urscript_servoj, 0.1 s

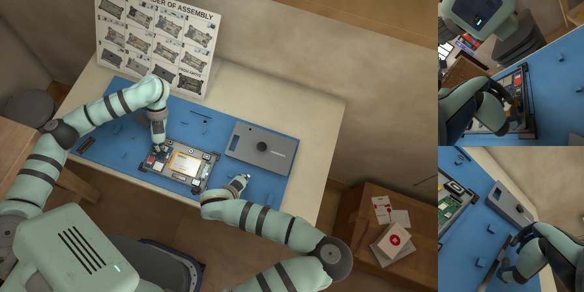R joints 99 69 -93 138 86 -109 148, 445 -203 31, 2 -9 -100, 94 -33 5, 14, tips 14 21 91, 15 59 92, 6 36 62. L joints 79 34 -52 70 157 -132 -46, 499 86 20, -1 2 -100, 86 51 0, 1, tips 15 -29 90, 16 -49 92, 5 -37 56. Torso joints 196. Base. Camera 197 -206 996, 35 10 -93, 36 -93 3
servoj([1.7287, 1.2124, -1.6260, 2.4050, 1.4961, -1.9037, 2.5852]) # right
rq_move(210) # right
set_thumb([0.014, 0.021, 0.091]) # right
set_index([0.015, 0.059, 0.092]) # right
set_middle([0.006, 0.036, 0.062]) # right
servoj([1.3806, 0.5988, -0.9104, 1.2262, 2.7338, -2.3103, -0.7980]) # left
rq_move(252) # left
set_thumb([0.015, -0.029, 0.090]) # left
set_index([0.016, -0.049, 0.092]) # left
set_middle([0.005, -0.037, 0.056]) # left
set_torso([0.196])
set_base([0.000, 0.000, 0.0000])

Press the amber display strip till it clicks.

servoj([1.3844, 0.5994, -0.9122, 1.2234, 2.7399, -2.3128, -0.7973]) # left
rq_move(255) # left
set_thumb([0.015, -0.031, 0.089]) # left
set_index([0.016, -0.047, 0.090]) # left
set_base([0.000, 0.000, -0.0001])
